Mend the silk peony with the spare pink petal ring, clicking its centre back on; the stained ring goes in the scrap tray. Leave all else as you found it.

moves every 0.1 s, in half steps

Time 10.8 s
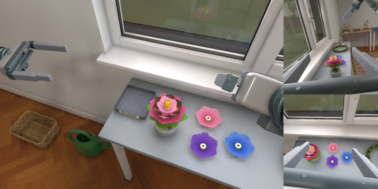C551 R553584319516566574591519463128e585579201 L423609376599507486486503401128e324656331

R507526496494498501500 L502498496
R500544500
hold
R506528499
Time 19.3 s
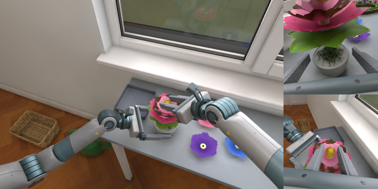C551 R513660369449561561577501564040e591623250 L515699366589543516518500402128e389683311

L524512505
hold
hold
R503506494500498500500
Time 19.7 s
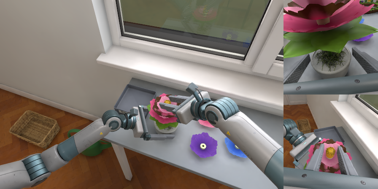C551 R513660368449561561577501564040e591623250 L518700367589543516518500402128e392682311

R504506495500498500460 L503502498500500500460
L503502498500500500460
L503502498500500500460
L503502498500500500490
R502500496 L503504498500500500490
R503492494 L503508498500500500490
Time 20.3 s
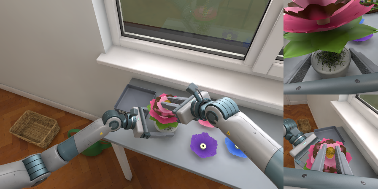C551 R513661368449561561577500564025e591623250 L518700367589543516518500402110e392682311

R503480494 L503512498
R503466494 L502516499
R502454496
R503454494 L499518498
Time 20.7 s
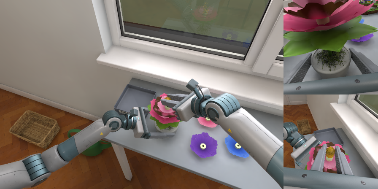C551 R513655369450561561577500564026e592620251 L519700367589541517518501402110e392682311

R502472496
R503480498
R503486498 L499516498499500503518
R502496496
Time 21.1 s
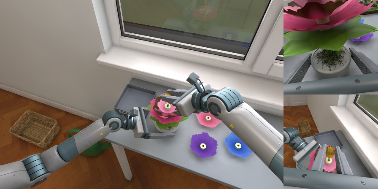C551 R512650369449561561577500564025e592619252 L518702367589542516518501402127e392682311

hold
hold
hold
hold
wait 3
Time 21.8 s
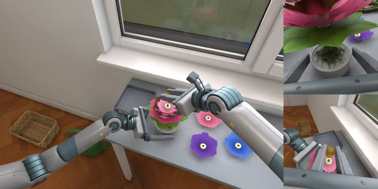C551 R512650369449561561577500564025e592619252 L518702367589542517518501402128e391682311

R507506491
hold
R507506491
hold
hold
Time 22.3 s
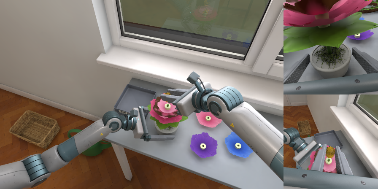C551 R512650369449561561577500564025e592619252 L518702367589542517518501402128e391682311

Re484546532
Re475570536
Re464596537
R504506495e456612540
